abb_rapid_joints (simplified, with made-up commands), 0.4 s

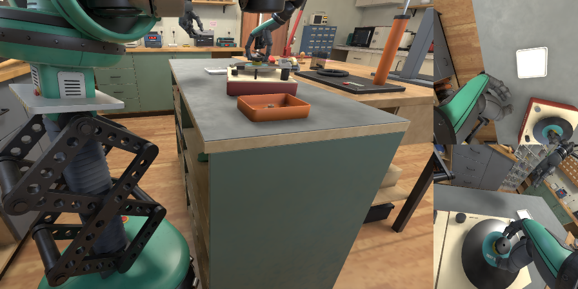R joints 101 36 -87 56 125 -85 -76, 601 -180 967, -1 0 -100, -11 99 0, 51, tips 15 14 124, 24 80 125, 6 80 125, -10 40 66, -22 39 60. L joints 131 37 -120 75 132 -79 119, 587 132 1050, 0 -82 -57, 0 -57 82, 14, tips 15 -32 125, 24 -61 125, 6 -61 125, -10 -40 66, -21 -39 60. Torso joints 213. Base. Camera -158 -676 1057, 65 60 -47, 69 -73 1
T_ROB_R: MoveAbsJ [101.1,35.6,-86.8,55.8,124.8,-85.4,-76.0], v10, fine, tool0;
T_ROB_R: g_MoveTo 50.9;
T_ROB_R: Set_thumb [14.7,13.9,124.1];
T_ROB_R: Set_index [23.7,79.7,125.0];
T_ROB_R: Set_middle [6.3,80.0,125.3];
T_ROB_R: Set_ring [-10.1,40.1,65.7];
T_ROB_R: Set_little [-21.6,39.1,59.7];
T_ROB_L: MoveAbsJ [131.0,37.1,-119.9,75.0,131.9,-78.9,119.3], v10, fine, tool0;
T_ROB_L: g_MoveTo 14.2;
T_ROB_L: Set_thumb [15.1,-31.9,124.6];
T_ROB_L: Set_index [23.6,-61.0,125.2];
T_ROB_L: Set_middle [6.2,-61.1,125.1];
T_ROB_L: Set_ring [-10.0,-40.3,65.8];
T_ROB_L: Set_little [-21.0,-39.4,59.7];
Set_torso [213.2];
Set_base [0.0,0.0,0.0];

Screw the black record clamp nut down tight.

T_ROB_R: MoveAbsJ [100.9,30.9,-86.0,48.4,124.9,-92.2,-84.8], v80, fine, tool0;
T_ROB_R: g_MoveTo 51.1;
T_ROB_R: Set_thumb [14.1,13.1,124.3];
T_ROB_R: Set_ring [-10.1,39.4,65.8];
T_ROB_R: Set_little [-21.4,39.0,59.7];
T_ROB_L: MoveAbsJ [130.9,37.1,-119.9,74.8,132.0,-78.9,119.2], v10, fine, tool0;
T_ROB_L: Set_thumb [14.3,-31.3,124.9];
T_ROB_L: Set_middle [6.2,-60.9,125.1];
T_ROB_L: Set_ring [-10.0,-40.4,64.9];
T_ROB_L: Set_little [-20.7,-39.4,59.8];
Set_base [-0.1,0.0,0.0];
